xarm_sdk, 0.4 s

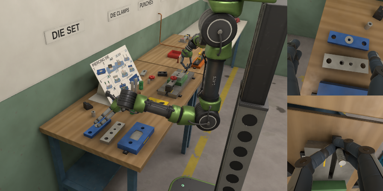R 337 -759 53, -9 11 -99, -99 -15 8, 0, tips 0 -7 144, 12 6 145, -12 9 146. L 540 231 155, 67 0 -74, 0 -100 0, 126, tips 0 75 145, 12 -74 147, -12 -74 147. Base. Camera 17 1126 869, 29 -81 -50, -93 -36 3
right.set_servo_cartesian([336.6, -758.8, 52.7, 175.6, 7.3, -81.9])
right.set_gripper_position(0)
right.move_thumb(0.0, -6.5, 144.5)
right.move_index(11.5, 5.9, 145.4)
right.move_middle(-11.5, 8.8, 146.5)
left.set_servo_cartesian([540.0, 231.0, 155.4, -180.0, -42.1, 0.0])
left.set_gripper_position(850)
left.move_thumb(0.0, 75.2, 145.4)
left.move_index(11.5, -74.1, 146.5)
left.move_middle(-11.5, -74.1, 146.5)
base.move(0.0, 0.0, 0.0)

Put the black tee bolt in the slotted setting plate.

right.set_servo_cartesian([336.6, -745.8, 52.1, 174.9, 5.5, -82.0])
right.move_thumb(0.0, 0.3, 141.7)
right.move_index(11.5, 1.6, 143.5)
right.move_middle(-11.5, 2.2, 144.4)
left.set_servo_cartesian([539.5, 231.7, 155.4, -180.1, -42.2, 0.2])
